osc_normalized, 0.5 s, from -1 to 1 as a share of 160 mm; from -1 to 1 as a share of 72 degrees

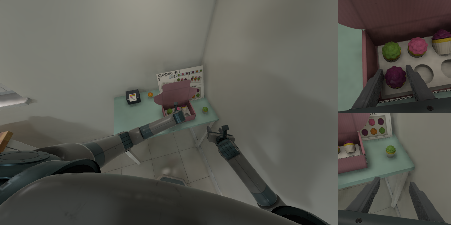R 533 -216 136, 76 2 -65, 2 -100 -1, 69. L 630 96 47, 51 24 -82, 42 -91 0, 53. Base. Head 11 54. Camera 125 13 825, 57 12 -82, 20 -98 0

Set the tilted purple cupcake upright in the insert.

[0.403, 0.302, 0.101, 0.246, 0.207, -0.187, -0.07, -0.094, 0.042, 0.629, -0.002, 0.000, -0.031, 0.16, 0.000, 0.000, 0.000, 0.000, 0.000]
